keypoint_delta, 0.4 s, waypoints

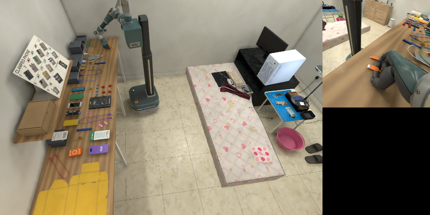R -663 1310 1934, 40 91 10, 38 -7 -92, 4, tips 20 33 105, 18 60 108, 6 44 68, -10 41 60, -21 39 54. Base. Camera 1305, -1 80 60, 100 1 0

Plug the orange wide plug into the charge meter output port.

R500485500502500497499500505t500518491i504481488m500500496r500501497l500501498 B500500500
